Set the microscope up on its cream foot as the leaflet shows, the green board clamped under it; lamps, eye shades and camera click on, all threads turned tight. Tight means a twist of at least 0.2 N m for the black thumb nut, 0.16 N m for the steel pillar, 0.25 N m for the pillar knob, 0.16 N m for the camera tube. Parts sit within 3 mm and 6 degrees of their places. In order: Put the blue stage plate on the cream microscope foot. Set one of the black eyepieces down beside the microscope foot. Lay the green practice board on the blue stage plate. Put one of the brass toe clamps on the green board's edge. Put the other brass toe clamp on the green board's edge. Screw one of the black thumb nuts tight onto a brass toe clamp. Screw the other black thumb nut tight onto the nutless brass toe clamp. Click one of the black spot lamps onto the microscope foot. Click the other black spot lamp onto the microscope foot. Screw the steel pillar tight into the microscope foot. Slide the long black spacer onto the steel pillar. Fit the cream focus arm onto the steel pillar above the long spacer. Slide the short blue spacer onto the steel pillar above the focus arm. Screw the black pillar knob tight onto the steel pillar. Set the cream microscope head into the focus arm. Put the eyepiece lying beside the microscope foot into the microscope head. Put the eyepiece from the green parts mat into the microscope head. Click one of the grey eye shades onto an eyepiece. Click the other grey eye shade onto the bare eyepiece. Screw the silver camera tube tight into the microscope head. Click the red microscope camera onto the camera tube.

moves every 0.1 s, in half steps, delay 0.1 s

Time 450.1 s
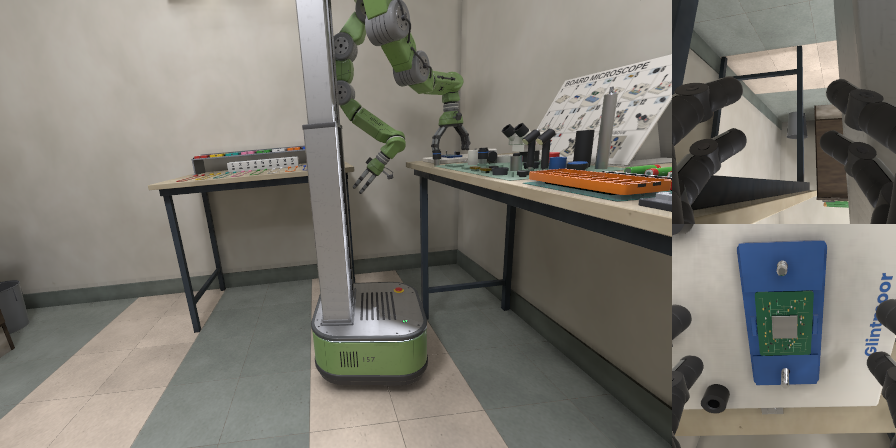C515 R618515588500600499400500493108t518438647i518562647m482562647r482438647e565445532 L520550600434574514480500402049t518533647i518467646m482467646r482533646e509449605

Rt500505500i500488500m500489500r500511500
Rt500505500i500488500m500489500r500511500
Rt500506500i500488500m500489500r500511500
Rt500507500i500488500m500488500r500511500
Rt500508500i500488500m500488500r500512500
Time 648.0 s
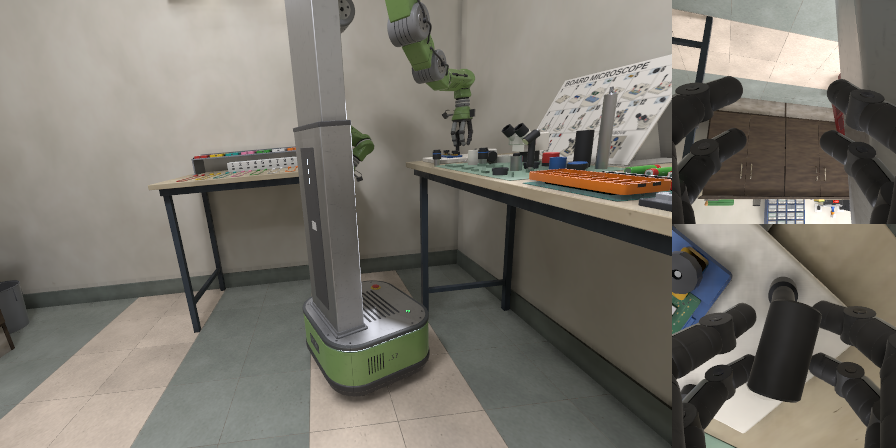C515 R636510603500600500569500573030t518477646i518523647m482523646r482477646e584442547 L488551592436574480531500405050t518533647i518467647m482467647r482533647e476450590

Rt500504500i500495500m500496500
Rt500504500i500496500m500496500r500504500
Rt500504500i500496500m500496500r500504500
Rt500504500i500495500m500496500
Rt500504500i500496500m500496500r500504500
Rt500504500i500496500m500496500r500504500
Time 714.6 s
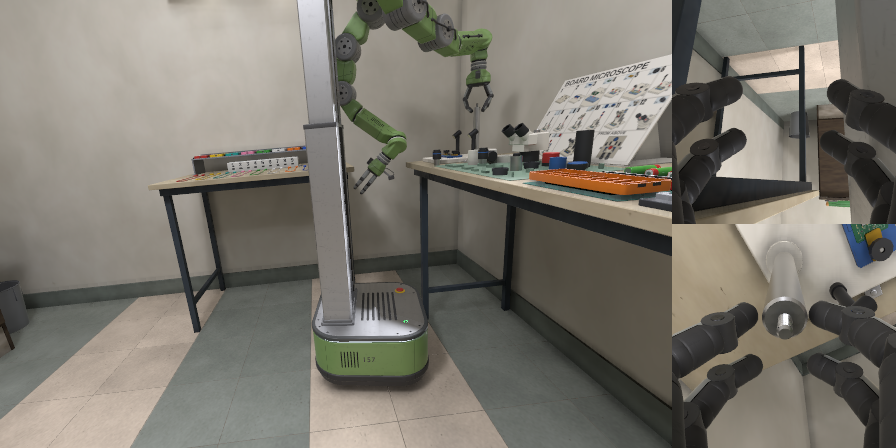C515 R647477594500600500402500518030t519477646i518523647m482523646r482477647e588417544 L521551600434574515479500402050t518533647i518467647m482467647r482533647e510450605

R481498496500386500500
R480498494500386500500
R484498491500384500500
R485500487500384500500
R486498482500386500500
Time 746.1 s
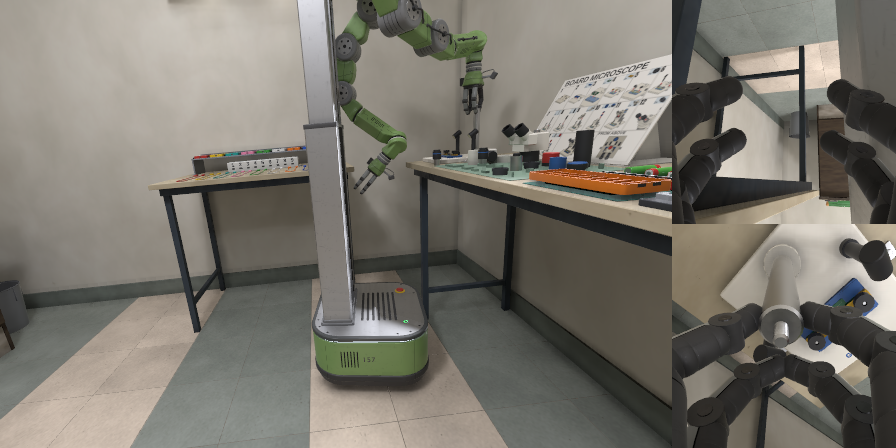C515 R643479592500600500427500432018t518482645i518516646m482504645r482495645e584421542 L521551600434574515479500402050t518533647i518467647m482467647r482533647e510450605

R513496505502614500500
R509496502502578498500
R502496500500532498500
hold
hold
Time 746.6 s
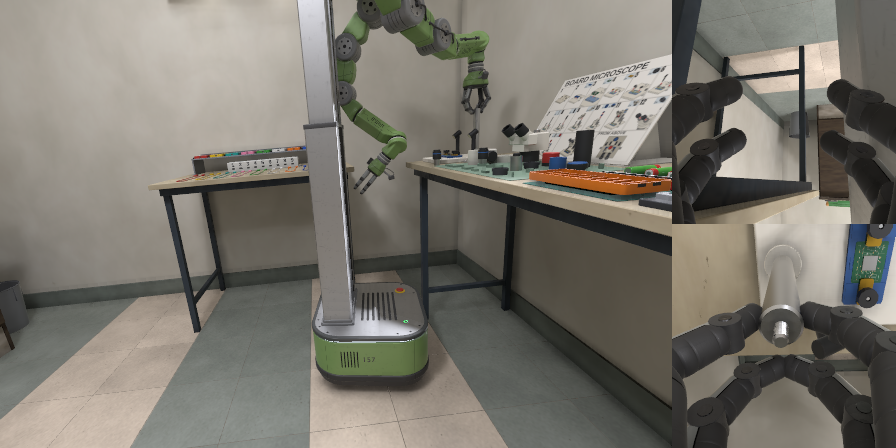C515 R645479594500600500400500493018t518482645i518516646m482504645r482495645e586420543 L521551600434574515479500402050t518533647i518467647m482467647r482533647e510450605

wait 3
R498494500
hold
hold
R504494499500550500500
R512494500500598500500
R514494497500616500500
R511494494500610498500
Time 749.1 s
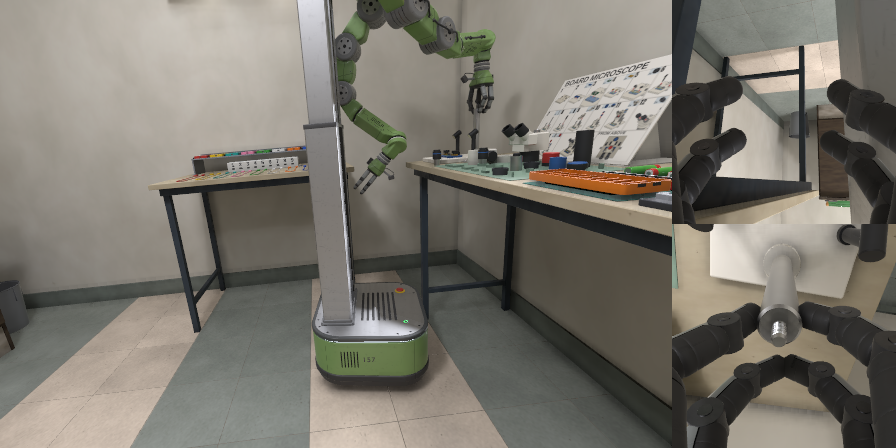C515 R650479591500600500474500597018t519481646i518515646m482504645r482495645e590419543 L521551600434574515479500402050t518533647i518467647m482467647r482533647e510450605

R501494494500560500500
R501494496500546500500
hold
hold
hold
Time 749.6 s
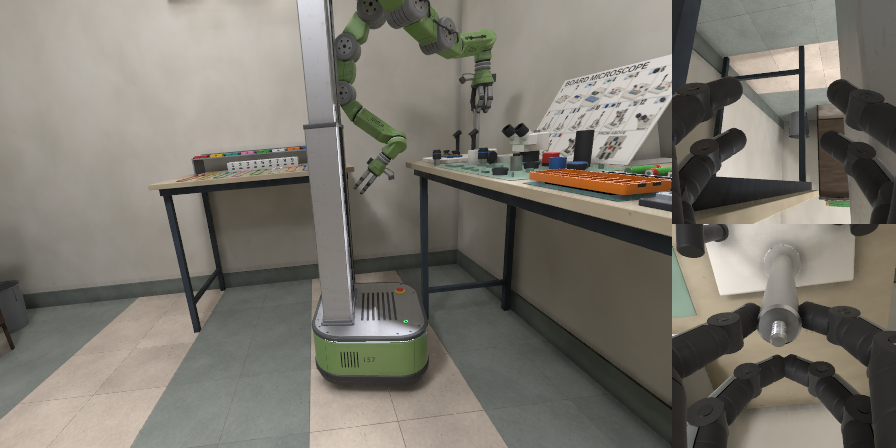C515 R650479590500600500503500600018t519481646i518515646m482504645r482495645e590420542 L521551600434574515479500402050t518533647i518467647m482467647r482533647e510450605

R499494496500532500500
R498494492500560500500
R499494494502546500500
hold
hold
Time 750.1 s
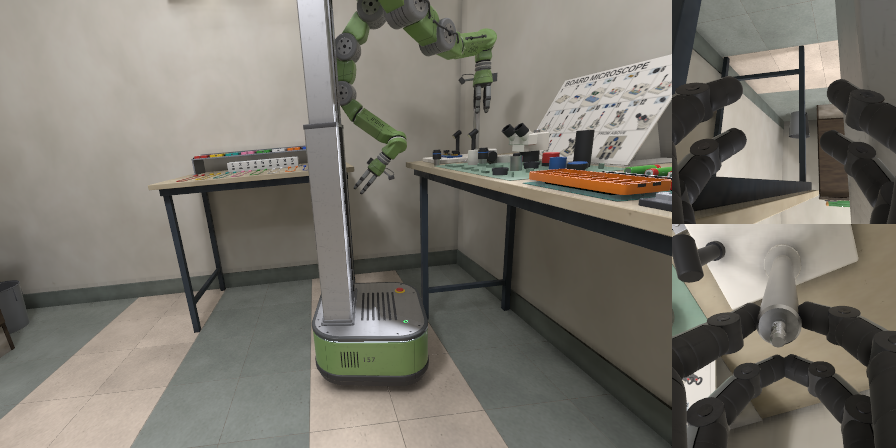C515 R650479589500600500530500595018t519481646i518515646m482504645r482495645e589421541 L521551600434574515479500402050t518533647i518467647m482467647r482533647e510450605

hold
R500494498500516500500
R499494496500530500500
R500494498500522500500
hold
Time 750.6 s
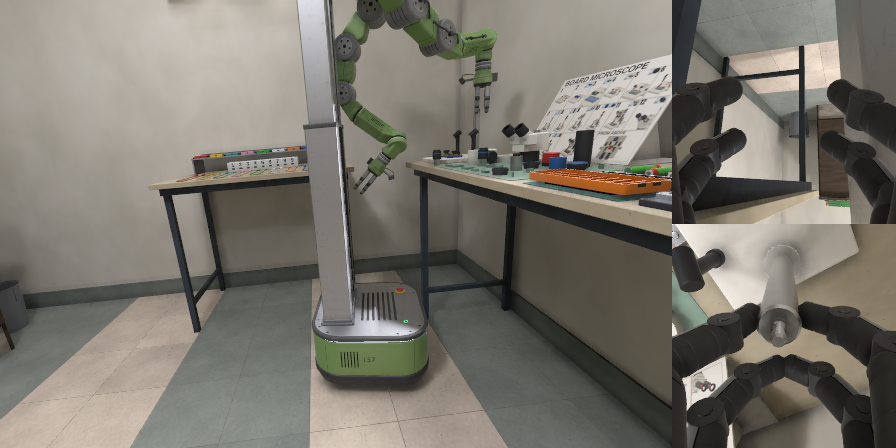C515 R650479588500600500542500591018t518481646i518515646m482504645r482495645e589421541 L521551600434574515479500402050t518533647i518467647m482467647r482533647e510450605

hold
R500494498502516498500
R499494496502530498500
R500494498502522500500
hold
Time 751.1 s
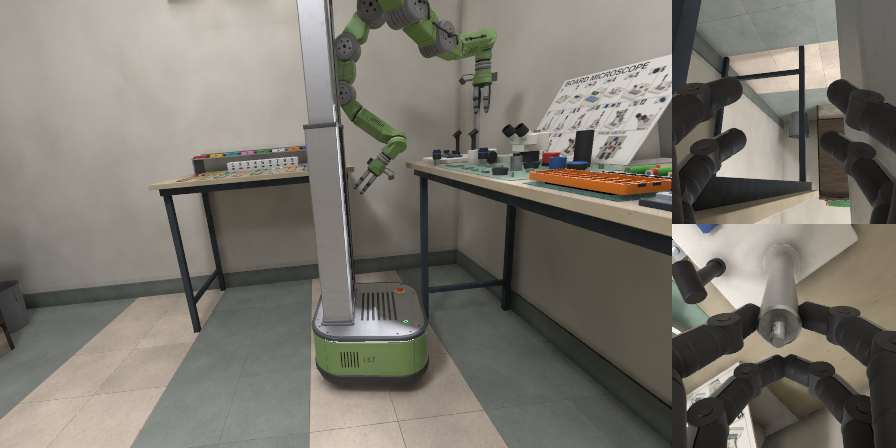C515 R650479588500600500554500584018t518481646i518515646m482504645r482495645e589422541 L521551600434574515479500402050t518533647i518467647m482467647r482533647e510450605

R500494500500502500500
hold
hold
R500494498502514500500
R500494498502526500500
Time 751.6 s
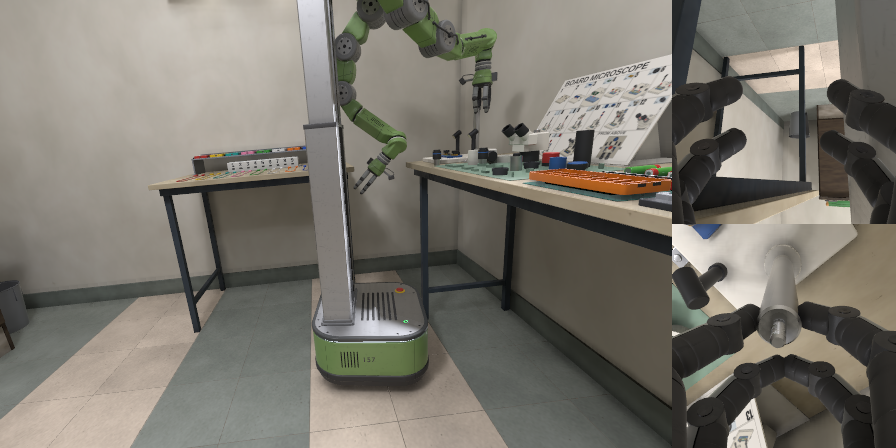C515 R650479588500600499556501583018t518481646i518515646m482504645r482495645e589422541 L521551600434574515479500402050t518533647i518467647m482467647r482533647e510450605

R500494498502520500500
hold
hold
R500494498500516498500t501530484i500461475
R499494496500526498500
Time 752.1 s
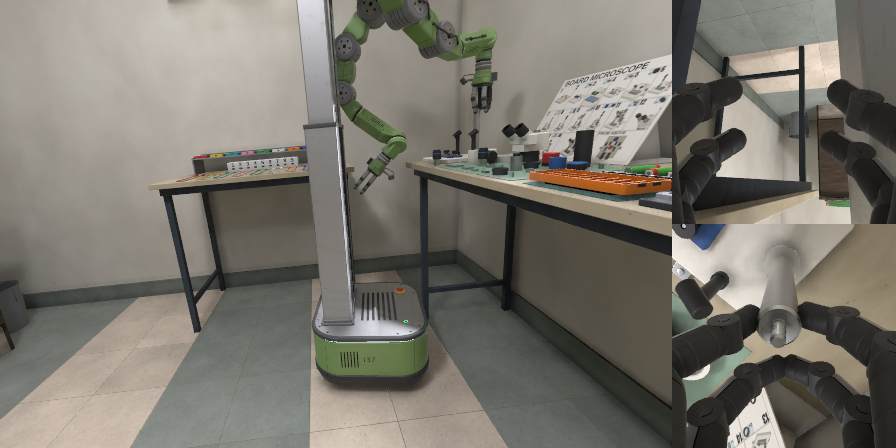C515 R649479587499600500567500575018t518481646i518514646m482504645r482495645e589423540 L521551600434574515479500402050t518533647i518467647m482467647r482533647e510450605

R500494498500520500500
hold
hold
R498498498500500500500
hold
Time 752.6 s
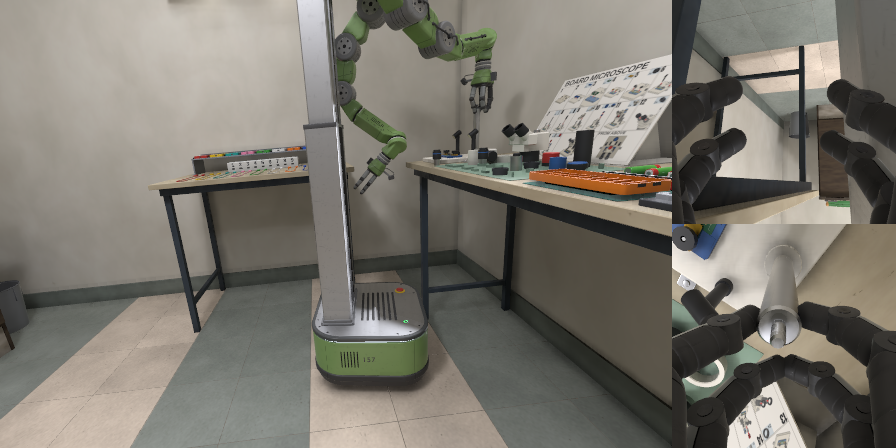C515 R649479587499600499574501567018t517481646i518514646m482504645r482495645e589423540 L521551600434574515479500402050t518533647i518467647m482467647r482533647e510450605

hold
hold
R498498498500500500500i499460475
Ri499460475
Rm500464472r500536472
Rm500465472r500535472
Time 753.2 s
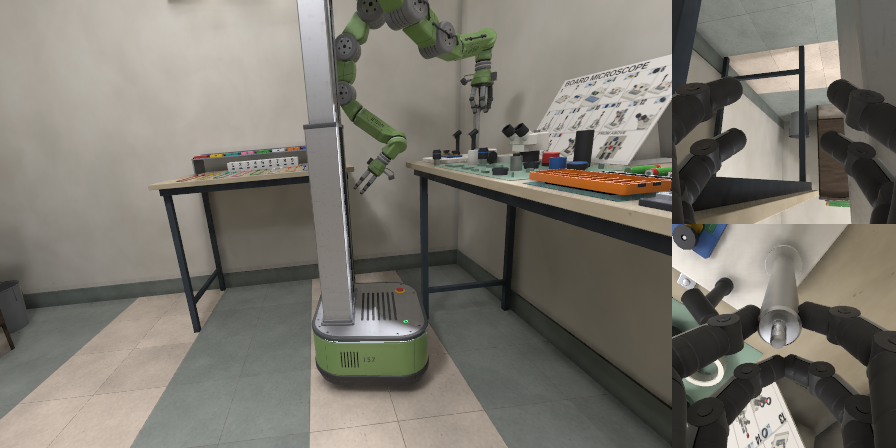C515 R649479587499600499574501568018t517481646i518515646m482505645r482495644e589423540 L521551600434574515479500402050t518533647i518467647m482467647r482533647e510450605

Rt501529485i500462476m500467474r500533474
Rt501515494i500480491m500484490r500516490
Rt500499500i500499500m500503500r500497500
Ri500501500m500505501r500495501
Rt500499500i500501500m500505501r500494501
Rt500499499i500502499m500505500
Rt500498500i500503500m500504500r500496500
Rt501491500i500510500m500514501r500486501
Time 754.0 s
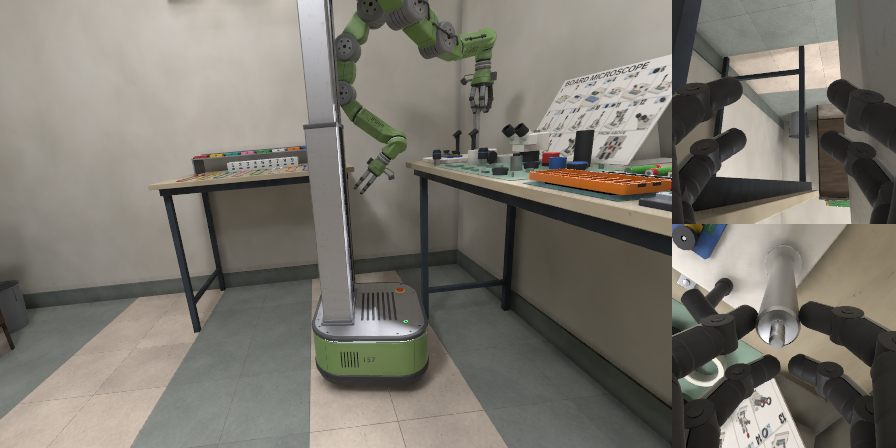C515 R649479587499600499574501567024t517477646i518517646m482511645r482489645e589423540 L521551600434574515479500402050t518533647i518467647m482467647r482533647e510450605

Rt501486500i500513500m500520501r500480501
Rt501490500i500511500m500518501
Rt500497500
Rt500503500m500504500
Rt500504500
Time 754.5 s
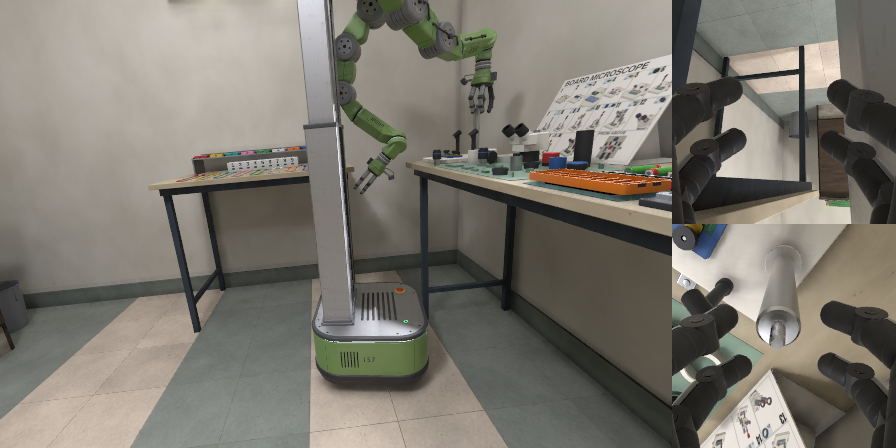C515 R649479587499600499574501567048t518466646i518530646m482531646r482469646e589423540 L521551600434574515479500402050t518533647i518467647m482467647r482533647e510450605

hold
hold
R500478498502502498500m500499500r500501500
R502448498
R502440477502498498500
R501456447499490496500
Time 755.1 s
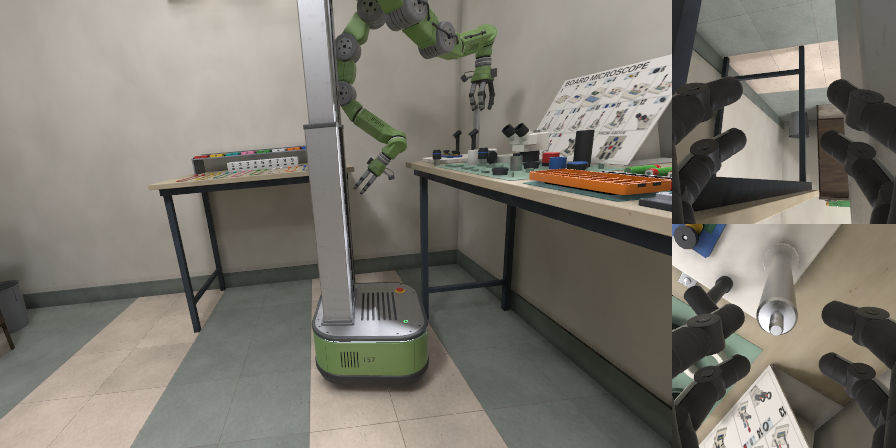C515 R650474587500600500575500567045t518469646i518531646m482531646r482469646e589423540 L521551600434574515479500402050t518533647i518467647m482467647r482533647e510450605

R500484410497482495500
R503510385494478493500
R502526371494474493500
R504530367494472493500
R504530367494474491500
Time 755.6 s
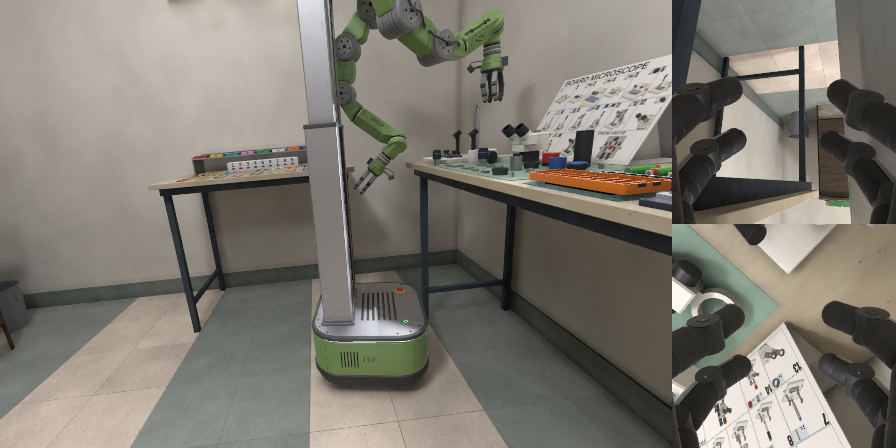C515 R651472560507600499561496580045t518469646i518531646m482530646r482470646e582436523 L521551600434574515479500402050t518533647i518467647m482467647r482533647e510450605

R504530369494474491500
R504530369494474491500
R504528371494474491500
R502530369494474491500
R504530369494474491500
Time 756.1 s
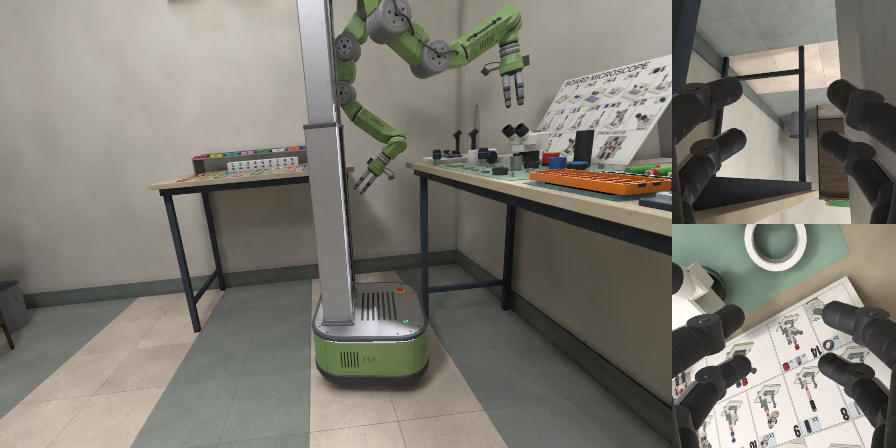C515 R653479528516599498541495591045t518469646i518531646m482530646r482470646e574444509 L521551600434574515479500402050t518533647i518467647m482467647r482533647e510450605

R504528371494474491500
R504528371494474491500
R502528371496474491500
R503528373496474489500
R505528373494474489500
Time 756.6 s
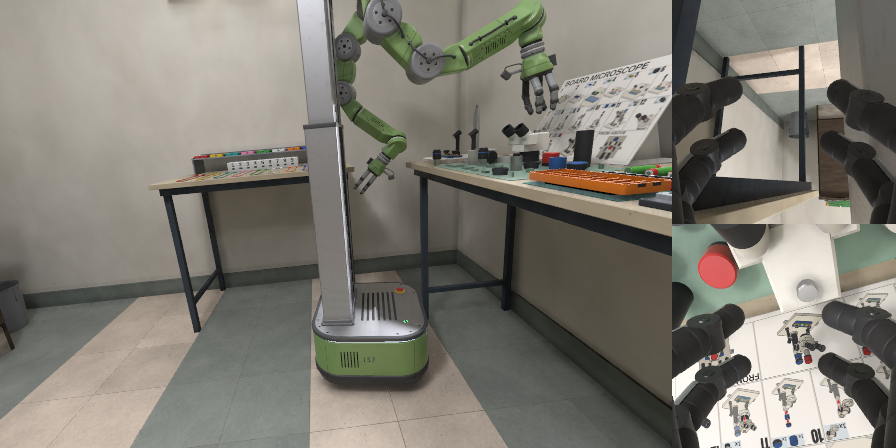C515 R654487493524597500517496598045t518469646i518531646m482530646r482470646e566450496 L521551600434574515479500402050t518533647i518467647m482467647r482533647e510450605

R505528373494476491500
R504524387496478491500
R502518410496482493500
R501510443497488495500
R499504476
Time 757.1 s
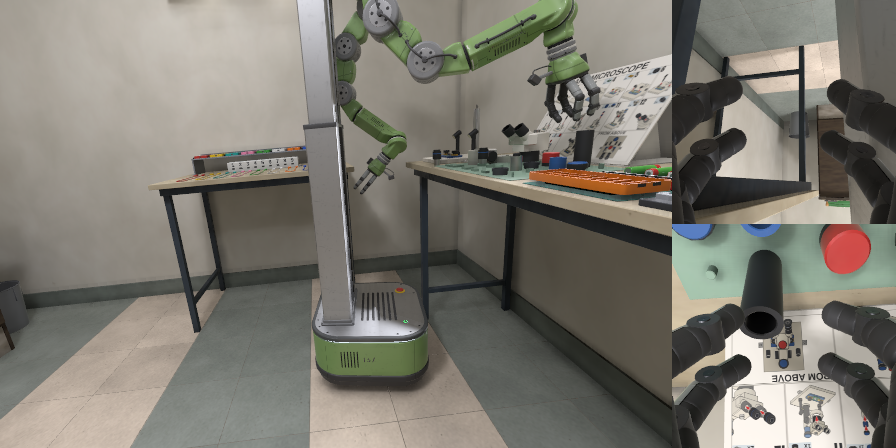C515 R656494463531595503495499600045t518469646i518531646m482530646r482470646e565450486 L521551600434574515479500402050t518533647i518467647m482467647r482533647e510450605

hold
hold
hold
hold
hold
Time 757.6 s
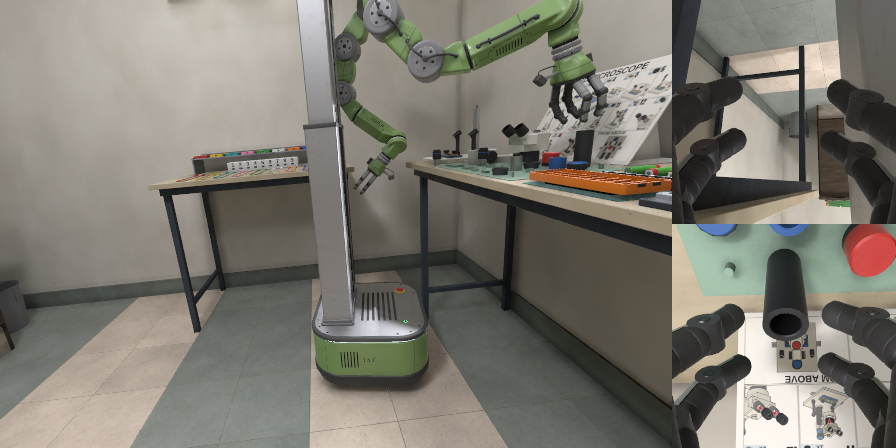C515 R656494459533595503493500600045t518469646i518531646m482530646r482470646e565450485 L521551600434574515479500402050t518533647i518467647m482467647r482533647e510450605

R500500502
hold
hold
R498504502
R500526502
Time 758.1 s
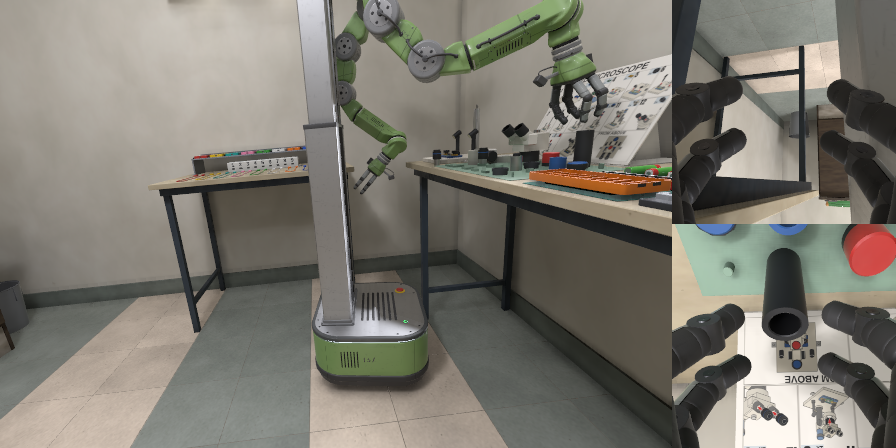C515 R656494460533595503493500600045t518469646i518531646m482530646r482470646e565450485 L521551600434574515479500402050t518533647i518467647m482467647r482533647e510450605

R500548502
R500552502
R500542502
R498522500
R496506501
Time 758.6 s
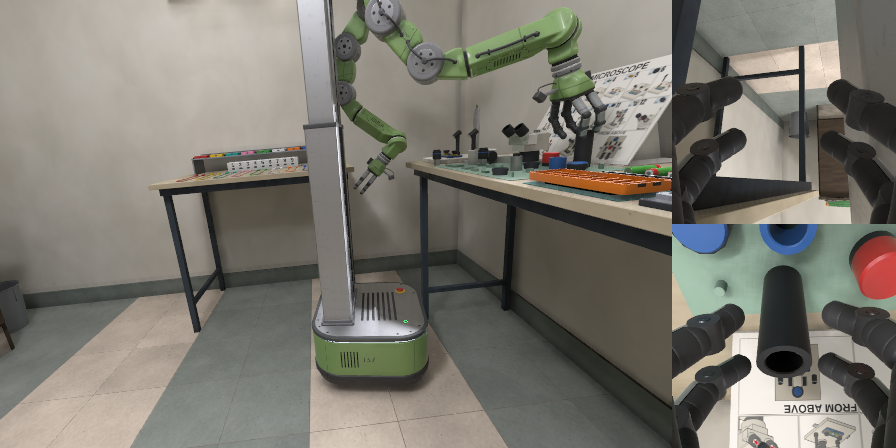C515 R657505460532595503493500600045t518469646i518531646m482530646r482470646e565452486 L521551600434574515479500402050t518533647i518467647m482467647r482533647e510450605

hold
hold
Rt500502500i500498500m500498500r500502500
Rt500507500i500492500m500492500r500508500
Rt500511500i500489500m500488500r500512500
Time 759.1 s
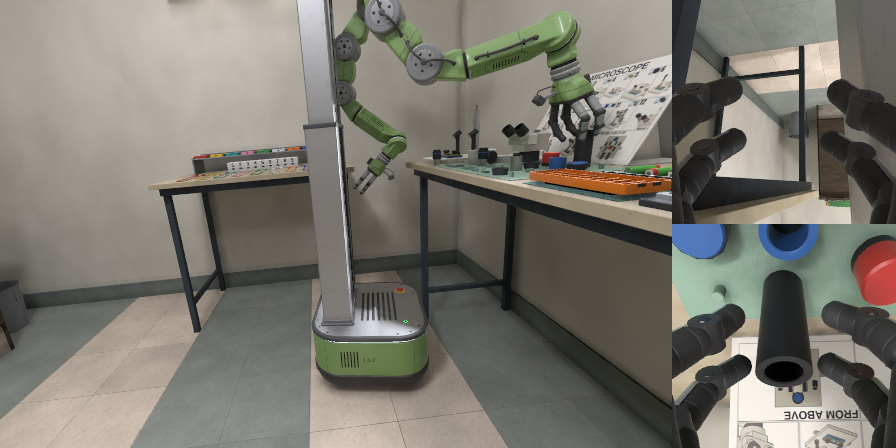C515 R656506460533595502493500600041t518472646i518529646m482528646r482472646e564452486 L521551600434574515479500402050t518533647i518467647m482467647r482533647e510450605

Rt500511500i500489500m500488500r500512500
Rt500499500i500499500m500498499r500502499
Rt500500499i500495498m500491497r500509497
Rt500505497i500488495m500482493r500518493
Rt500512495i500482492m500477491r500524491
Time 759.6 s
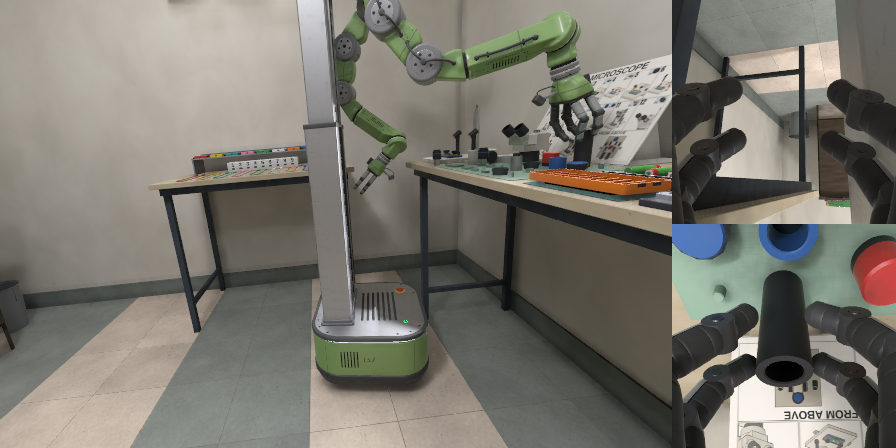C515 R656506460533595503493500600021t518480645i518517644m482524647r482475647e564452486 L521551600434574515479500402050t518533647i518467647m482467647r482533647e510450605

Ri500486494m500477491
Rt500505498i500494497
Rt500501500i500499500m500478492
Ri500501501
hold
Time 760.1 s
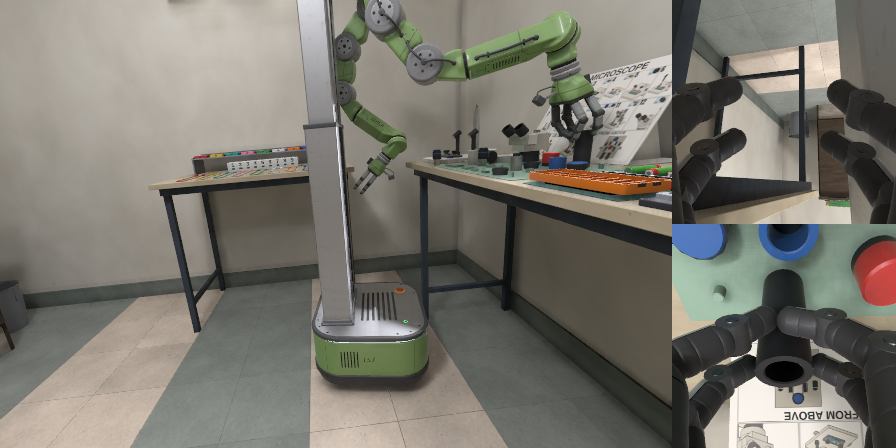C515 R656506460533595503493500600000t518489642i518504639m482524646r482476646e564452486 L521551600434574515479500402050t518533647i518467647m482467647r482533647e510450605

hold
hold
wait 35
R498496500
R498482500
R498468500
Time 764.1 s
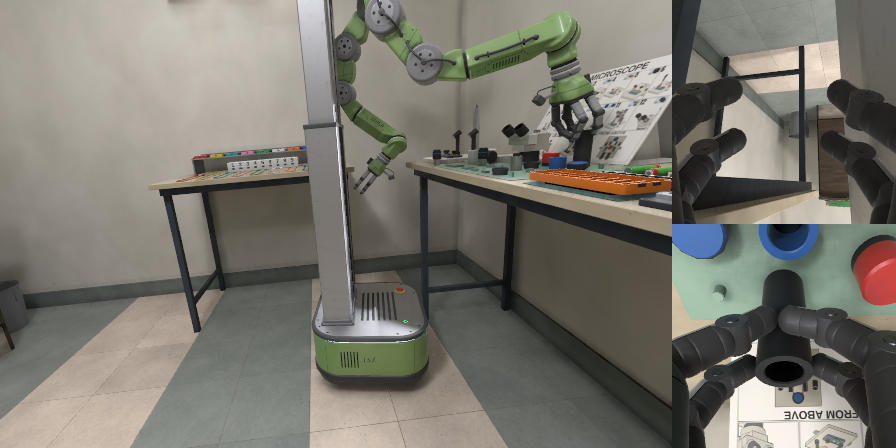C515 R656505460533595503493500600000t518489642i518505640m482524646r482476646e564452486 L521551600434574515479500402050t518533647i518467647m482467647r482533647e510450605

R498474502
hold
hold
R500498500
hold
hold
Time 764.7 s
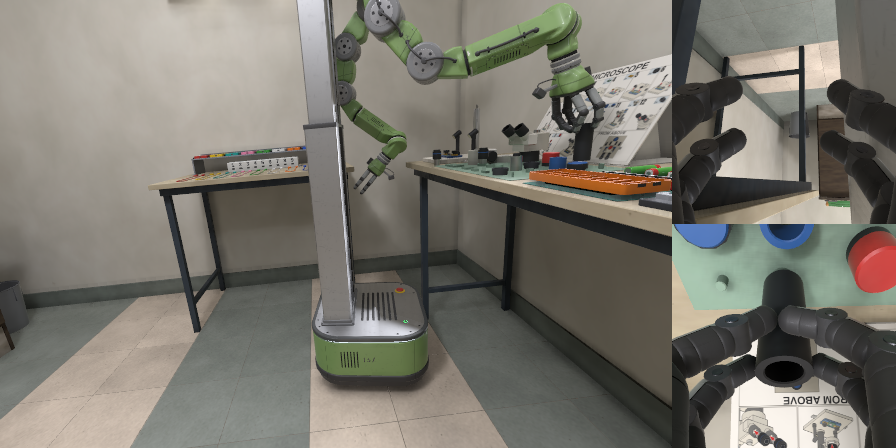C515 R657502460533595502493500600000t518489642i518505640m482524646r482476646e565451486 L521551600434574515479500402050t518533647i518467647m482467647r482533647e510450605

hold
hold
hold
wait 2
R502480528
R506458558
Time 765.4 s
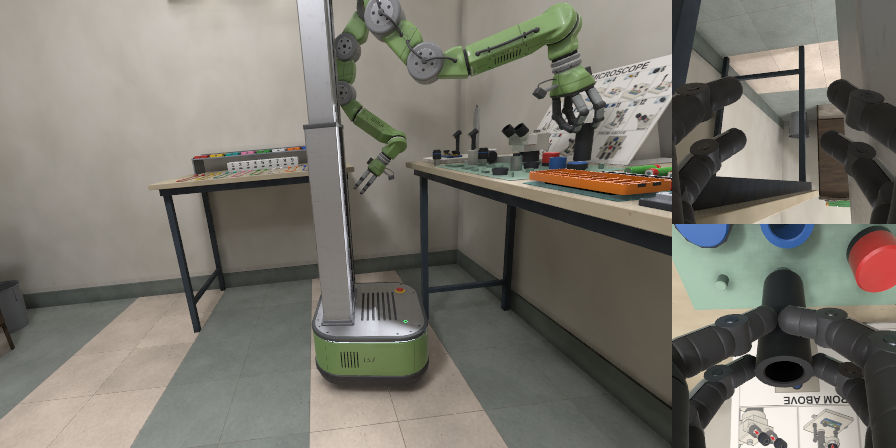C515 R657501460532595502493500600000t518489642i518505640m482524646r482476646e565451486 L521551600434574515479500402050t518533647i518467647m482467647r482533647e510450605

R509440586
R511430604
R513424614
R513424614
R511426614
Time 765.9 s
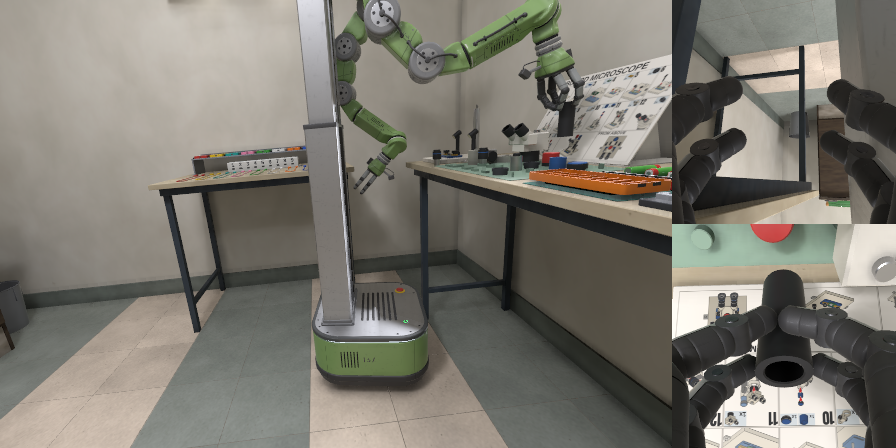C515 R660484486533594502494500600000t518489642i518505640m482524646r482476646e566450493 L521551600434574515479500402050t518533647i518467647m482467647r482533647e510450605

R507428615
R498434619
R486440623
R474448626
R468454625500500500500
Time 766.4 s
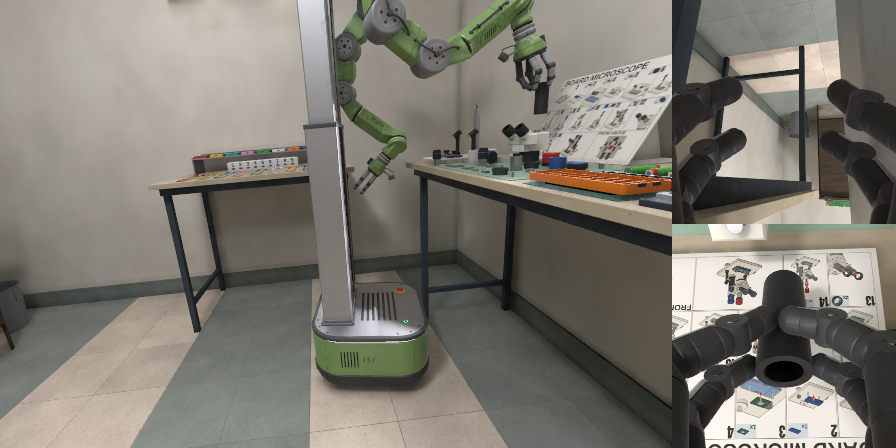C515 R659466521533594502493500600000t518489642i518505640m482524646r482476646e572443506 L521551600434574515479500402050t518533647i518467647m482467647r482533647e510450605

R466456625
R466456623
R468456623
R468456623
R466456623
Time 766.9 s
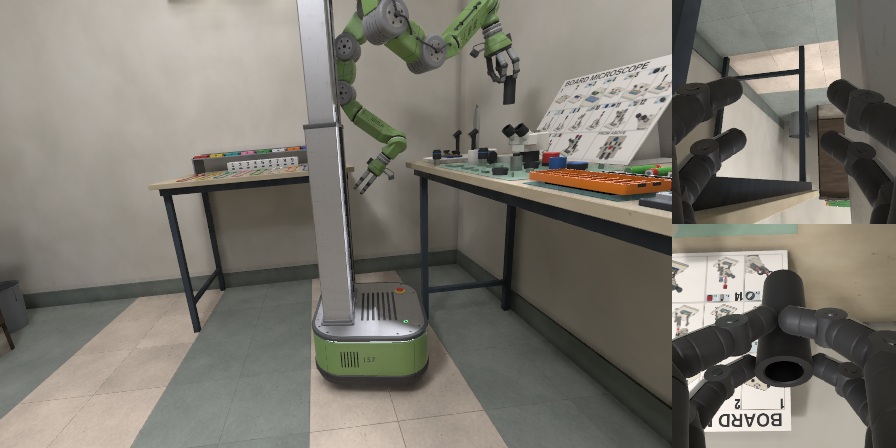C515 R651455552533594501494501600000t518489642i518505640m482524646r482476646e573438518 L521551600434574515479500402050t518533647i518467647m482467647r482533647e510450605

R466456623
R468458623
R468464617
R473486589
R481510557
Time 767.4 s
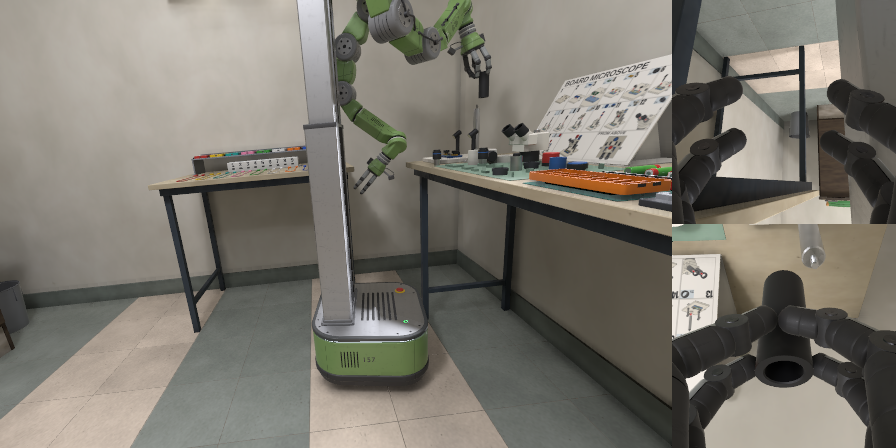C515 R643445584533595501494501600000t518489642i518505640m482524646r482476646e576427537 L521551600434574515479500402050t518533647i518467647m482467647r482533647e510450605

R491512524
hold
R497500496
hold
hold
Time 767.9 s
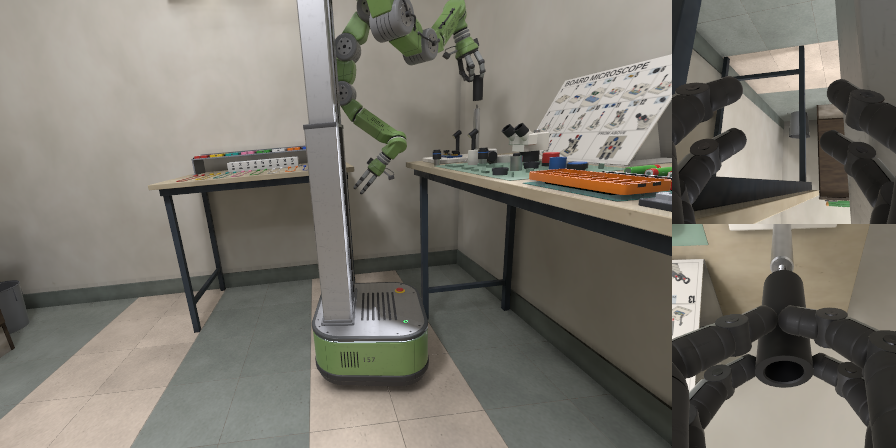C515 R642448590532595502494500600000t518489642i518505640m482524646r482476646e575427541 L521551600434574515479500402050t518533647i518467647m482467647r482533647e510450605

hold
hold
hold
hold
hold
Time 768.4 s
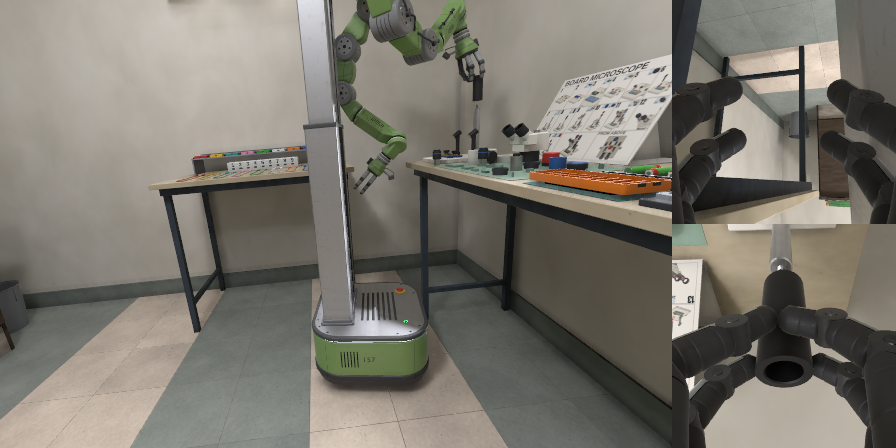C515 R642448590533595502493500600000t518489642i518505640m482524646r482476646e575427541 L521551600434574515479500402050t518533647i518467647m482467647r482533647e510450605

hold
hold
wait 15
R497510496
R497524495
R497530495
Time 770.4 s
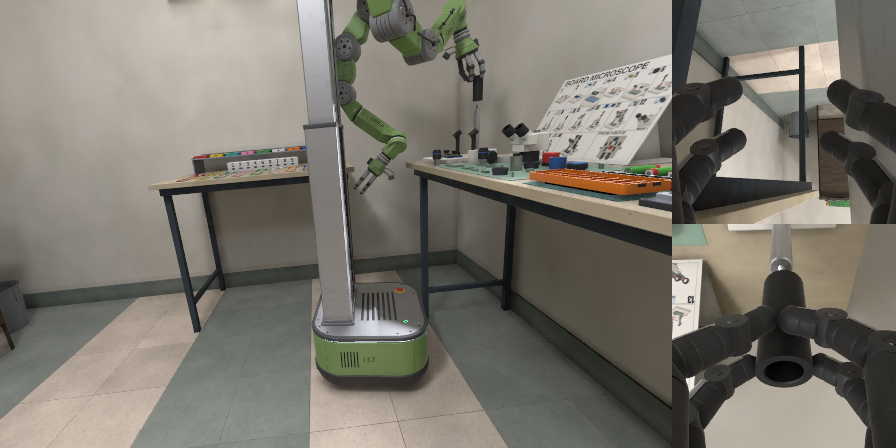C515 R642448590533595502494500600000t518489642i518505640m482524646r482476646e575428540 L521551600434574515479500402050t518533647i518467647m482467647r482533647e510450605

R495530497
R495528497
R498524498
R498514498
hold
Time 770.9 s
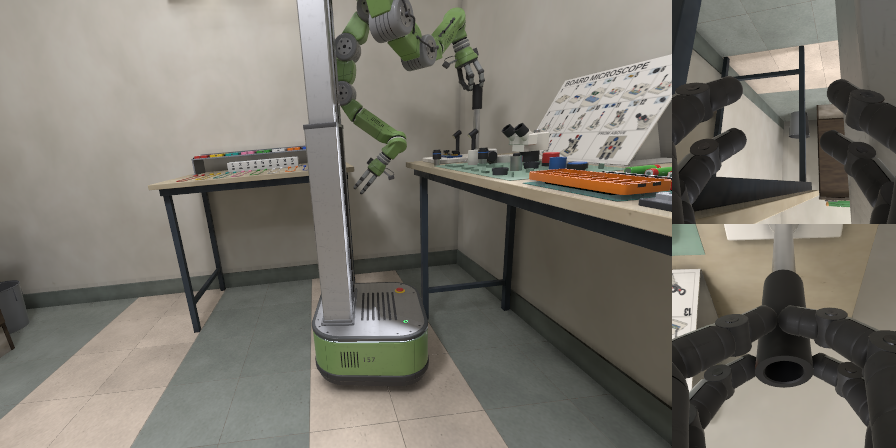C515 R641457589532595502494500600000t518489642i518505640m482524646r482476646e573432539 L521551600434574515479500402050t518533647i518467647m482467647r482533647e510450605

hold
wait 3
R497496496
R497496495
hold
hold
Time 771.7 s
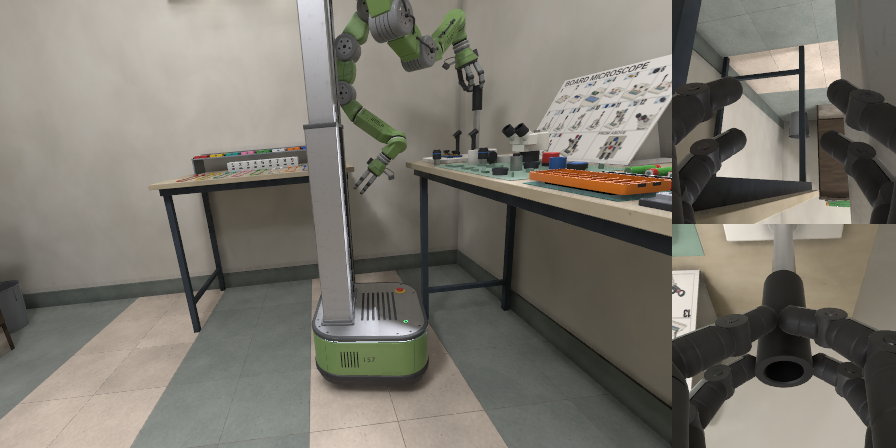C515 R641457589533595502493500600000t518489642i518505640m482524646r482476646e573433538 L521551600434574515479500402050t518533647i518467647m482467647r482533647e510450605

hold
R498524498
R498550498
R498562498
R498560498
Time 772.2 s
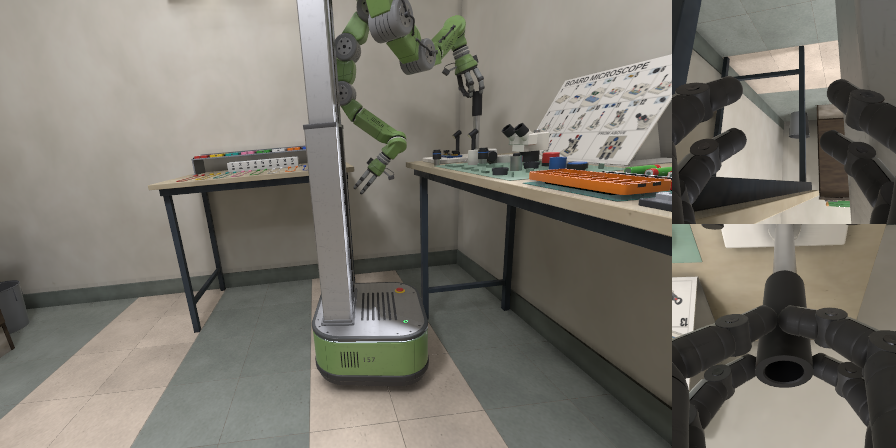C515 R641464589532595502494500600000t518489642i518505640m482524646r482476646e572435537 L521551600434574515479500402050t518533647i518467647m482467647r482533647e510450605

R497562496
R497562496r500522492
R498562498
R498562498
R497562496
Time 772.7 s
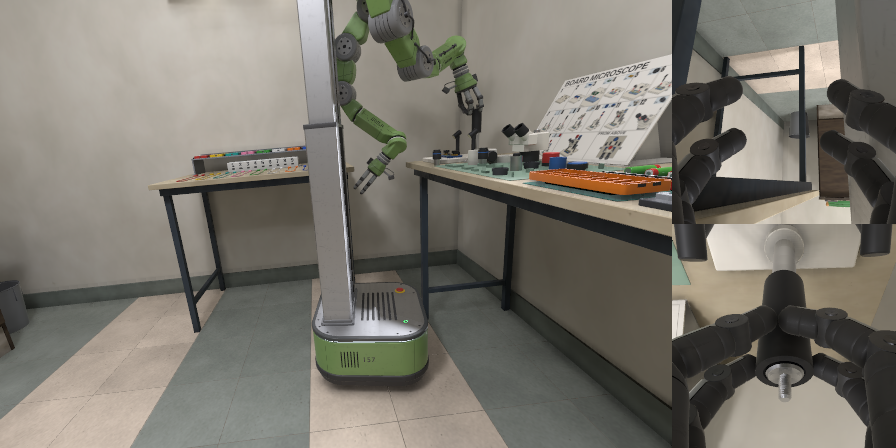C515 R641481589532595502494501600000t518489642i518505640m482524646r482476646e569441535 L521551600434574515479500402050t518533647i518467647m482467647r482533647e510450605

R497562496
R498560498
R498554498
R497538496
R497522496
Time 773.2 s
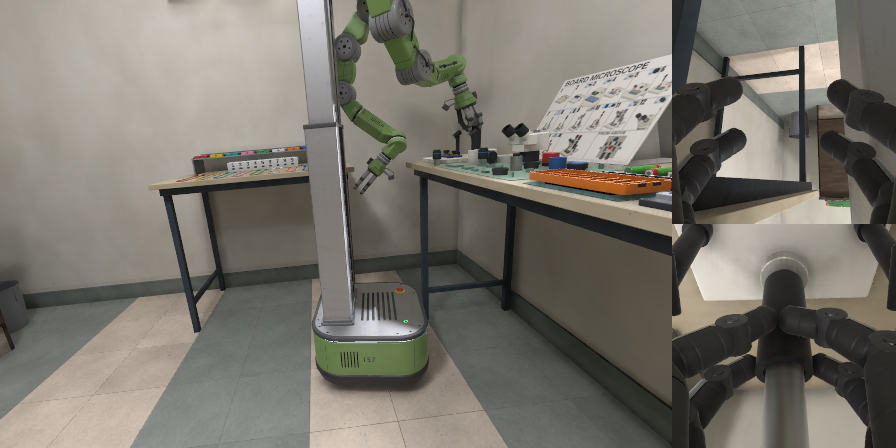C515 R641498589532595502494500600000t518489642i518505640m482524646r482476646e567444533 L521551600434574515479500402050t518533647i518467647m482467647r482533647e510450605

hold
hold
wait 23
Rt500495502i500506502m500485495r500516495
Rt500487504i500517506m500497499r500503499
Rt500482504i500524506m500505500r500495500
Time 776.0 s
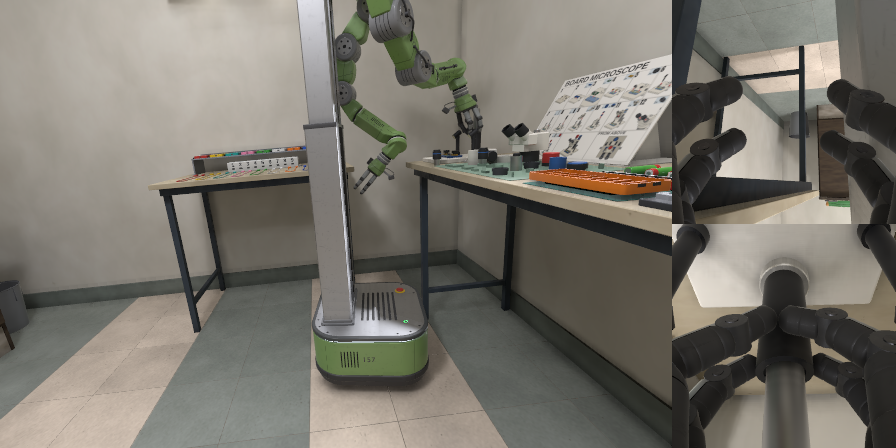C515 R641499589533595502493500600002t518488642i518506640m482524646r482476646e567445532 L521551600434574515479500402050t518533647i518467647m482467647r482533647e510450605

Rt500486503m500506500r500493500
Rm500506500r500493500
Ri500505501r500496501
Rm500501500r500499500
hold
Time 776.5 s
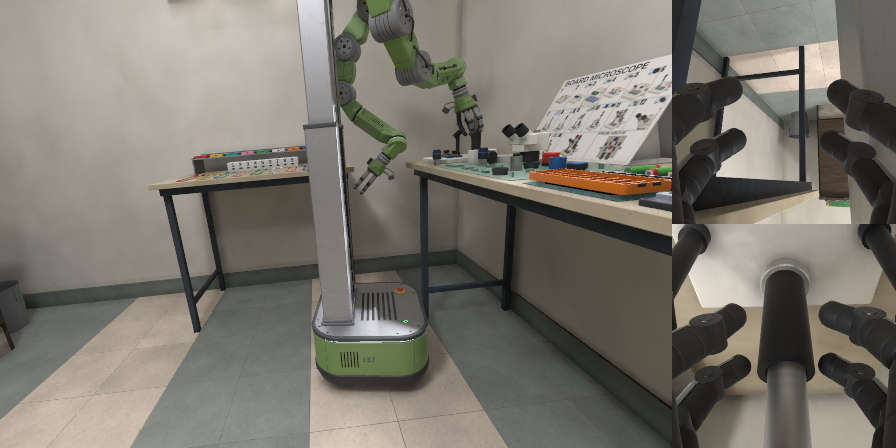C515 R641499589533595502494500600044t518470647i518530647m482531646r482469647e567445532 L521551600434574515479500402050t518533647i518467647m482467647r482533647e510450605

hold
R500494498
R500470498
R498440498
R498422498
R498414498
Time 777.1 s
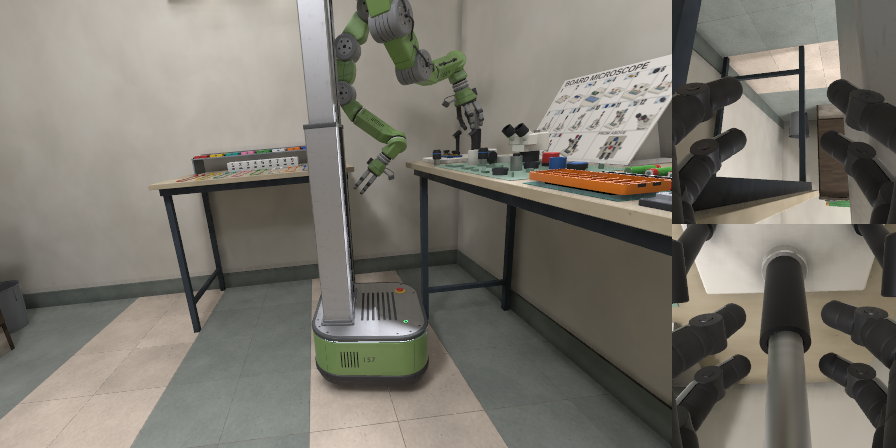C515 R641491589533594502494500600044t518470647i518530647m482531646r482469646e567444533 L521551600434574515479500402050t518533647i518467647m482467647r482533647e510450605

R500412498
R500414498
R500418500
R500430500
R498458498
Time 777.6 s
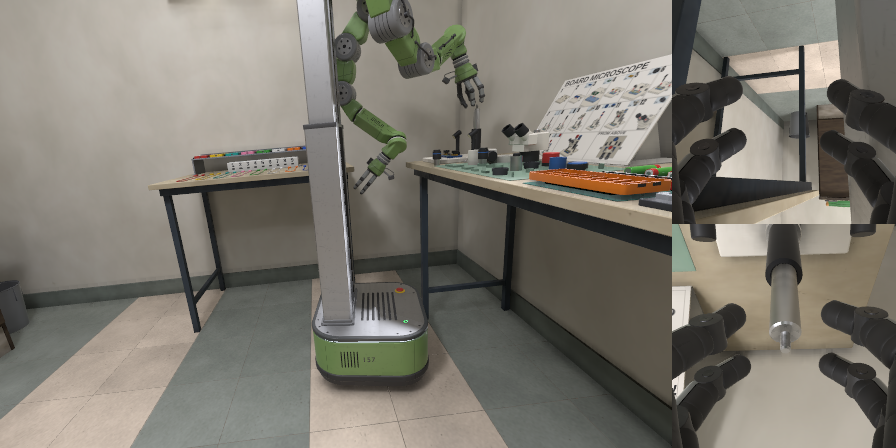C515 R641468589533594502493500600044t518470647i518530647m482531646r482469646e570438536 L521551600434574515479500402050t518533647i518467647m482467647r482533647e510450605

R498484498
hold
hold
R491504467501518506500t500497500i500503500m500502500r500498500
R482510432502540510500t500491500i500508500m500508500r500492500
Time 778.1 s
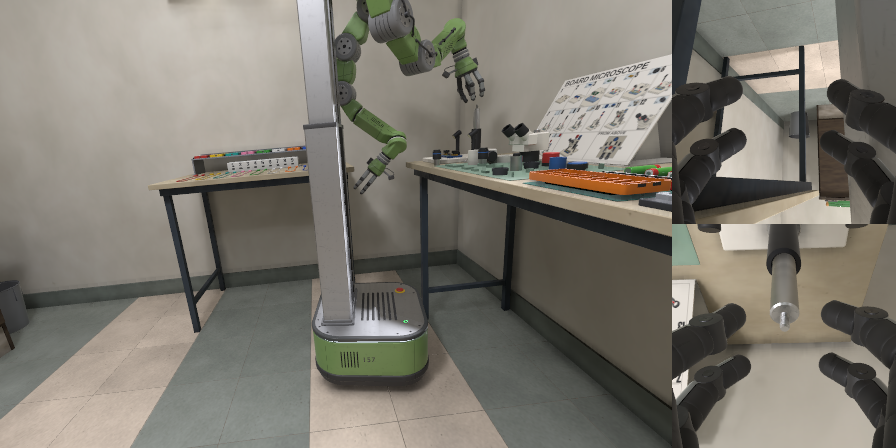C515 R641465588532595502495500600044t518470647i518530647m482531646r482469646e571436537 L521551600434574515479500402050t518533647i518467647m482467647r482533647e510450605

R476524403502560512500t500486500i500514500m500513500r500487500
R472538383505576515500t500483500i500517500m500517500r500483500
R471560379509584516500t500482500i500519500m500518500r500481500
R473576387511586514500t500486500i500516499m500516500r500484500
R474588393511584514500t500491500
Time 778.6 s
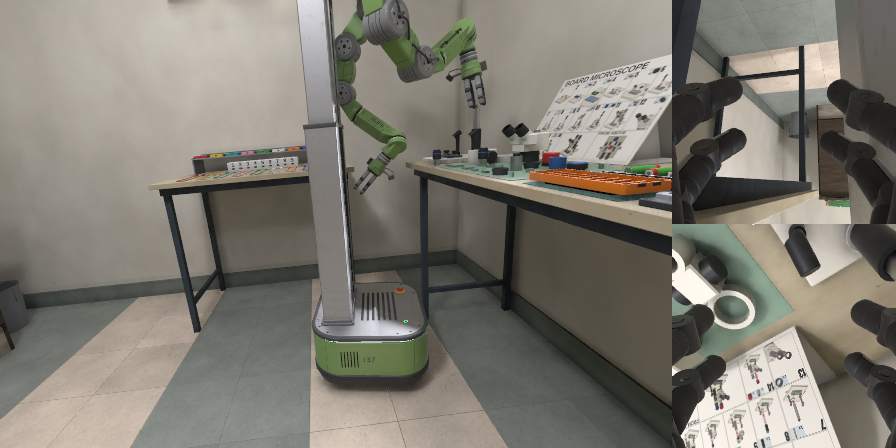C515 R634476561518598492555497584087t518448647i518551647m482551647r482449647e567443525 L521551600434574515479500402050t518533647i518467647m482467647r482533647e510450605

R475592397513582514500
R476594401513582512500
R477592407512578510500
R482580432510566508500
R488564460509550504500
